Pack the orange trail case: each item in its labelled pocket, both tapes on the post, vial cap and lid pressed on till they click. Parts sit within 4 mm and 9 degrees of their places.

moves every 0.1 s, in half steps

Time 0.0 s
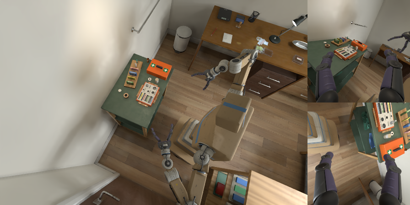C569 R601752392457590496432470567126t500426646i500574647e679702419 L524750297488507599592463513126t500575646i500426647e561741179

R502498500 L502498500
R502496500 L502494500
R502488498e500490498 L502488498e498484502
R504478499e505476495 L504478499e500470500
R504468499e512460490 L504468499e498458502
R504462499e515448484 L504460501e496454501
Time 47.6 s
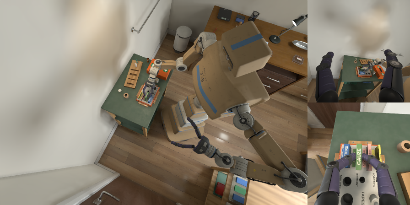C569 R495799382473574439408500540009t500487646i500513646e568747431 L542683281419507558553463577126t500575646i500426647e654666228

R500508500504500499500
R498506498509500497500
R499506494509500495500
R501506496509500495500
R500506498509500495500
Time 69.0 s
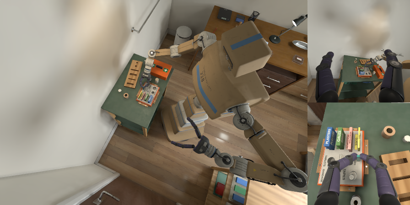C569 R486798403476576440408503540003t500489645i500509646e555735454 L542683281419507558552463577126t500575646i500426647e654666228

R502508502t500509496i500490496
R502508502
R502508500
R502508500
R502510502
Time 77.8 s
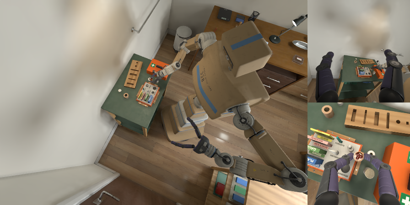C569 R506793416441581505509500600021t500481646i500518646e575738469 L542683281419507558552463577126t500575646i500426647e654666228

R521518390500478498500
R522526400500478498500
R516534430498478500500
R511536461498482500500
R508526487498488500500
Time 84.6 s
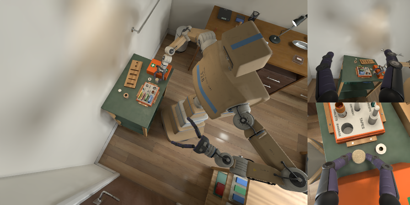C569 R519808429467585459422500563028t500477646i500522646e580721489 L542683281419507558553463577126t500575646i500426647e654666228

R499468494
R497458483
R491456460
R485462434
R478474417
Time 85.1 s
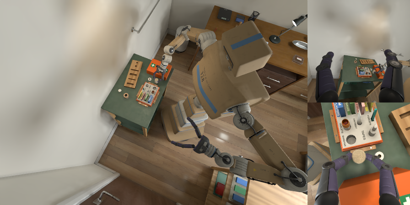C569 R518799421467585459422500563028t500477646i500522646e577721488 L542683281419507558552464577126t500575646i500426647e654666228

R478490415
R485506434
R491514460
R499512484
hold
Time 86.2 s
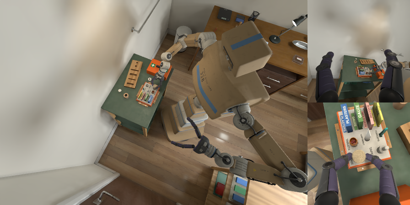C569 R514801407467585459422500563028t500477646i500522646e573730478 L542683281419507558553463577126t500575646i500426647e654666228

R502510502
R502510500
R502508500
R502508500
R502508502
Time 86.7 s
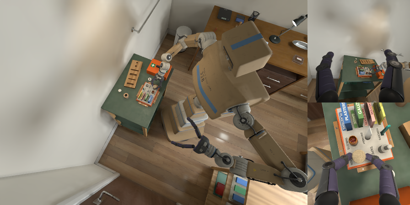C569 R514804407467585459422500563028t500477646i500522646e573732477 L542683281419507558552463577126t500575646i500426647e654666228

R502508502
R502508502
R500510500
R500508500
R502504500
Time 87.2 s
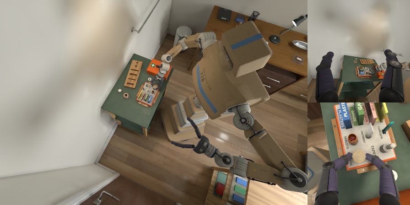C569 R514807407467585459422500563028t500477646i500522646e574733476 L542683281419507558552463577126t500575646i500426647e654666228

hold
hold
hold
R502496502t500507498i500490497
Rt500502499i500497499
R500494502t500499500i500501500
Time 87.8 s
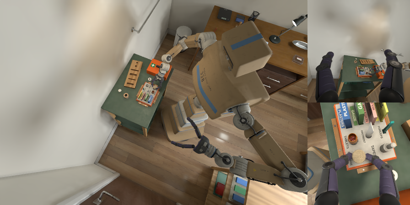C569 R514807407467585459422500563029t500477646i500523646e574733476 L542683281419507558553463577126t500575646i500426647e654666228

Rt500497500i500503500
R500490500t500495500i500504500
R502484500t500496500
R502472500i500503500
R502464502t500499500
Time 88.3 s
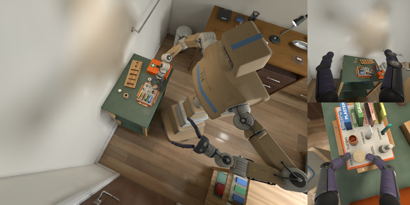C569 R514804407467585459422500563039t500472646i500527646e573732477 L542683281419507558553463577126t500575646i500426647e654666228

R502458502
R502456500t500499500
R500454500
R502460502
R502474502
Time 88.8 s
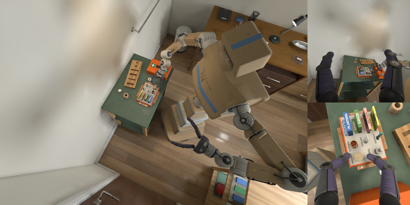C569 R514794407467585459422500563041t500471646i500528647e571728480 L542683281419507558553463577126t500575646i500426647e654666228

hold
R502496500
hold
hold
B504505500
B510514500
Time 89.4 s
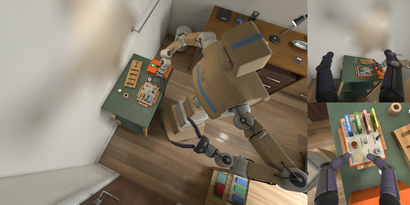C569 R514793406467585459422500563041t500471646i500528647e570728479 L542682281419507558553464577126t500575646i500426647e653666227

B517525499
B523535499
B529543498
B533549498
B536554498
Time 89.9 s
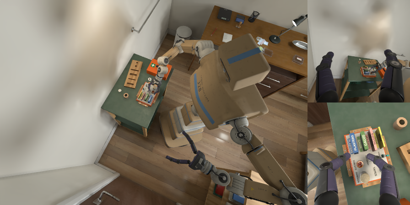C569 R506793386467585459422500563041t500471646i500528647e563728459 L534683260419507559553463577126t500575646i500426647e645666206

B538557499
B539557498
B538555498
B535551498
B531545499
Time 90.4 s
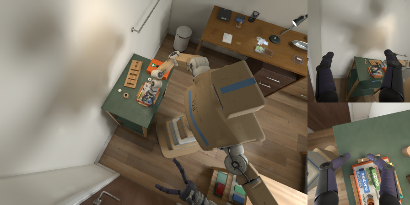C569 R493793355466585459423500564041t500471646i500528647e551728427 L520683228420507559553463576126t500575646i500426647e632666175

B525537499
B519528499
B512518499
R501498504
hold
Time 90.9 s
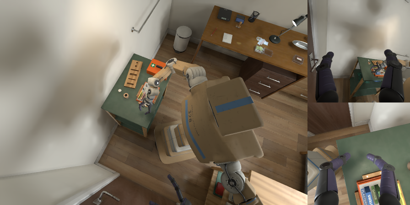C569 R488793341466585459423500564041t500471646i500528647e546727414 L515683214420507560554463576126t500575646i500426647e626666160

hold
hold
hold
hold
hold
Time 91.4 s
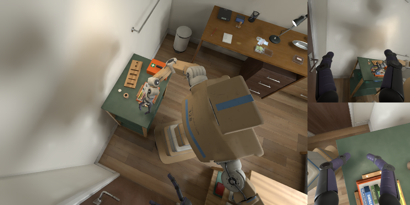C569 R488793341466585459423500564041t500471646i500528647e546728414 L515683215420507560554463576126t500575646i500426647e625666160

hold
hold
hold
R499498504500502500500t500499500i500502500
R489500514500510500500t500491500i500509500
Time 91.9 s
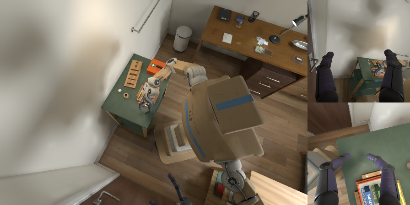C569 R488793342466585459423500564041t500471646i500529647e546728414 L515683215420507560554463576126t500575646i500426647e626666161

R477504528500522502500
R460508546500536502500
R447512558499546504500
R440512565499552504500
R438512566499554504500
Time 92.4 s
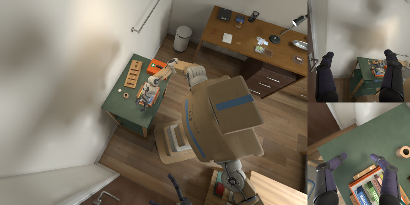C569 R477795353454584472447500585058t500462646i500537646e548729414 L515683215420507560554463576126t500575646i500426647e626666161

R435512570499556504500
R435512568501554504500e504530466
R435512568501556504500e509546449
R437512568499556504500e505548438
R437514568499554504500e488536443
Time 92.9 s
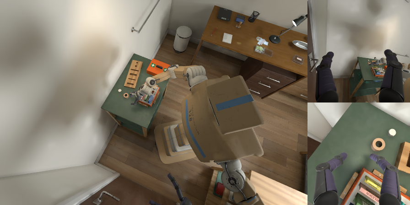C569 R459799371444583496493500600058t500462646i500537646e549737404 L515683215420507560554463576126t500575646i500426647e626666161

R435516570501552504500e473524445
R440520563501550504500
R450522552501548504500
R468520531501540504500
R486514512502528502500
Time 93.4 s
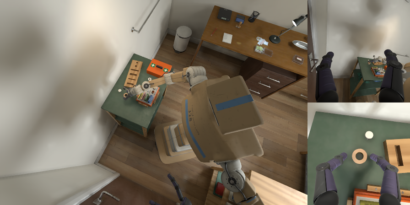C569 R445805386445581520534500594058t500462646i500537646e541740392 L515683215420507560554463576126t500575646i500426647e626666161

R498506502502514502500
hold
R502498502
hold
R500500502
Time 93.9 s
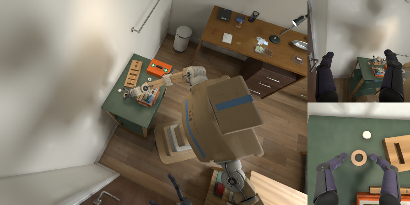C569 R445806386446581524540500592058t500462646i500537646e540740391 L515683215420507560554463576126t500575646i500426647e626666161

R502510502500502500500
R504520503
R504522501
R502520500
R502518500
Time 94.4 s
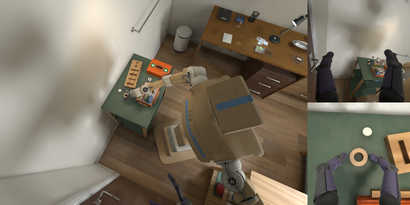C569 R445811386446581524541500591058t500462646i500537646e539741389 L515683215420507560554463576126t500575646i500426647e626666161

R502514500
R502508500
hold
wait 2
R502500502t500505500i500495500
R504502503
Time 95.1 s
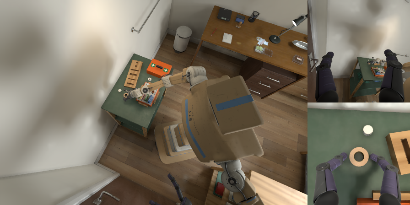C569 R445813386446581524541500591057t500463646i500536647e538741388 L515683215420507560554463576126t500575646i500426647e626666161

Rt500505500i500495500
Rt500505500i500495500
Rt500505500i500495500
Rt500505500i500495500
Rt500501500i500499500
Rt500503499i500494498
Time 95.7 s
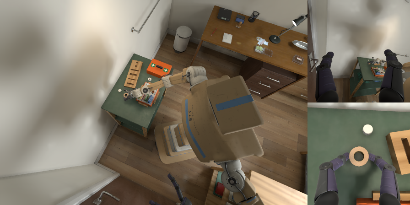C569 R445814386446581524541500591044t500470646i500530647e538741387 L515683215420507560554463576126t500575646i500426647e626666161

Rt500506498i500489497
R502496500t500509498i500486497
R502490500
R502482502t500509498
R504466503
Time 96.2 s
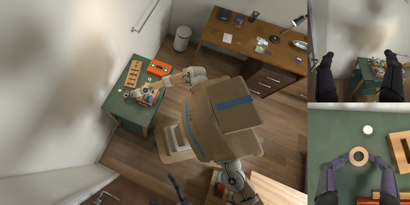C569 R445812386446581524541500591042t500471646i500529646e539741388 L515683215420507560554463576126t500575646i500426647e626666161

R506450503500504500500i500487497
R517430509500508500500
R534420516500510500500
R558430530500510500500
R576452540500510500500
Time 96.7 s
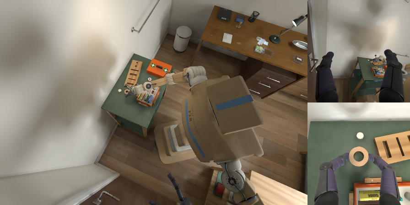C569 R452796389448581527546500589041t500471646i500529646e547742394 L515683215420507560554463576126t500575646i500426647e626666161

R591466548500510500500
R597470551500512500500
R601472552500512500500
R601474550500512498500
R601474550500510498500
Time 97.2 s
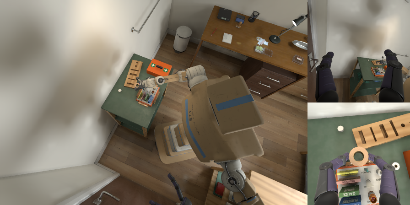C569 R476789402450581531554501584041t500471646i500529646e571743400 L515683215420507560554463576126t500575646i500426647e626666161

R595478549500510500500e591494490
R584492543500512500500e579484504
R565512536502512500500e557472524
R541540523500510498500e527466545
R524560514500508498500e501468551
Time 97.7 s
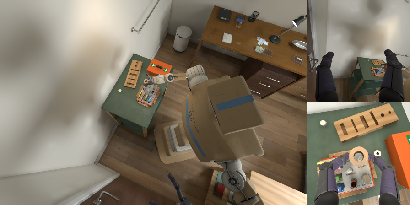C569 R494790411453581536561500579041t500471646i500529646e588739402 L515683215420507560554463576126t500575646i500426647e625666160

R511560508e488480534
R506546503e490494512
R502524500e493500503
Re498502500
hold
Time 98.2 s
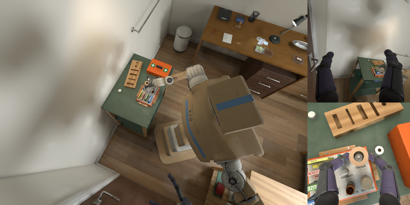C569 R495800412455581537563500578041t500471646i500529646e586736406 L515683215420507560554463576126t500575646i500426647e625666160

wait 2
R502500500
R500504502
R500508502
R500510502
R502508500
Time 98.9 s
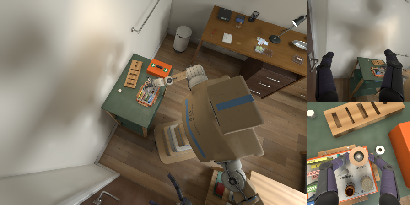C569 R495802412455581537563500578041t500471646i500529646e586737406 L515683215420507560554463576126t500575646i500426647e625666160

R502508500
R502508500
R502508502
R502508500
R502508500
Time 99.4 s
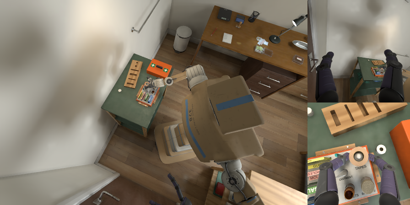C569 R495804412455581537563500578041t500471646i500529646e585737406 L515683215420507560554463576126t500575646i500426647e625666160

R502508500
R500510502
R500508502
R502508500
R502508500
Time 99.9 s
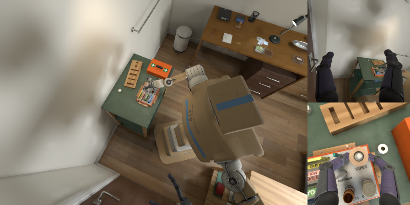C569 R495807412455581537563500578041t500471646i500529646e584738405 L515683215420507560554463576126t500575646i500426647e625666160

R502506500
hold
R502498500
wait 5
R502496502t500505499i500493498
Rt500501500i500499500
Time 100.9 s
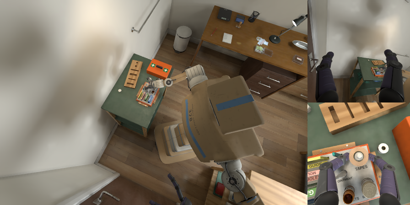C569 R495807412455581537563500578042t500471646i500529646e584738405 L515683215420507560554463576126t500575646i500426647e625666160

Rt500498500i500502500
R500494500t500496500i500504500
R500490500t500494500i500505500
R502484500i500505500
R502474500i500503500
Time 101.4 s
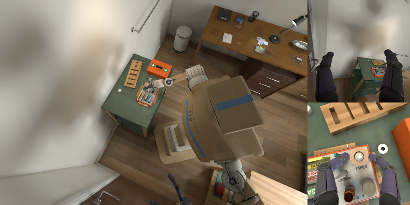C569 R495806412455581537563500578053t500465646i500534647e585738405 L515683215420507560554463576126t500575646i500426647e625666160

R502464502502502502500t500499500
R501462504500514500500
R503466509498528500500
R504474523496542499500
R509486540496550497500
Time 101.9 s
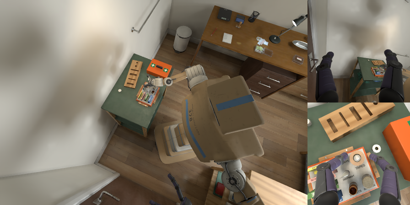C569 R496798414461582543575501566055t500464646i500535647e583738405 L515683215420507560554463576126t500575646i500426647e625666160

R515508564496556497500
R519526576496554497500
R519538574496554497500
R516540560496552499500
R510532538498542500500e454516476
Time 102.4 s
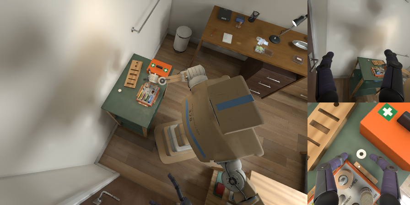C569 R500804431486584552597501524055t500464646i500535647e573743399 L515683215420507560554463576126t500575646i500426647e625666160

R505520517498528500500
R503508505500514498500
hold
R502498502
hold
